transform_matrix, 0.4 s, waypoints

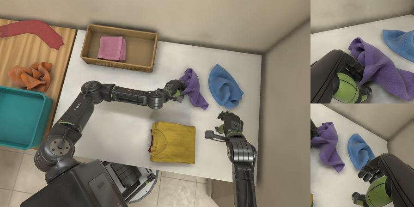R 599 -33 153, -4 6 -100, 84 54 0, 33, tips 15 23 124, 21 71 125, 4 71 125, -12 71 121, -27 73 109. L 587 182 27, 38 -42 -82, -74 -68 1, 24, tips 15 -27 124, 21 -66 125, 4 -67 125, -13 -67 122, -27 -70 110. Base. Camera 340 79 897, 11 16 -98, 82 -57 0
right matrix: -0.541 0.840 -0.042 0.599 0.838 0.543 0.057 -0.033 0.071 -0.005 -0.997 0.153; gripper: 0.033; thumb: 0.015 0.023 0.124; index: 0.021 0.071 0.125; middle: 0.004 0.071 0.125; ring: -0.012 0.071 0.121; little: -0.027 0.073 0.109
left matrix: 0.557 -0.737 0.383 0.587 -0.602 -0.676 -0.425 0.182 0.572 0.007 -0.820 0.027; gripper: 0.024; thumb: 0.015 -0.027 0.124; index: 0.021 -0.066 0.125; middle: 0.004 -0.067 0.125; ring: -0.013 -0.067 0.122; little: -0.027 -0.070 0.110
base: 0.000 0.000 0.000

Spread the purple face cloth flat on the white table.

right matrix: -0.541 0.840 -0.042 0.599 0.838 0.543 0.056 -0.033 0.070 -0.005 -0.998 0.153; ring: -0.013 0.071 0.121
left matrix: 0.557 -0.740 0.378 0.588 -0.606 -0.673 -0.424 0.182 0.568 0.008 -0.823 0.027; gripper: 0.009; thumb: 0.015 -0.035 0.124; index: 0.021 -0.056 0.126; middle: 0.004 -0.058 0.125; ring: -0.013 -0.058 0.122; little: -0.027 -0.060 0.109
